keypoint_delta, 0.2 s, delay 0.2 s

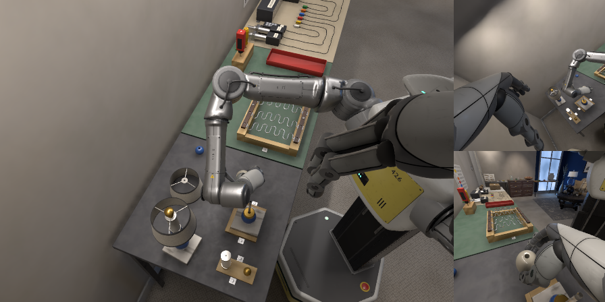R 51 968 565, -26 85 46, 87 0 49, 44, tips 13 20 134, 26 79 135, 7 80 135, -12 46 60. L 148 250 128, 0 100 -1, 89 -1 -46, 104, tips 9 10 133, 25 -112 135, 6 -113 135, -11 -113 131. Base. Camera 1915, -1 82 58, 100 1 0

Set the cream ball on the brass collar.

R522450450519502510494501492t503522496i499490498m500489497r500500500 L501500499 B500500500
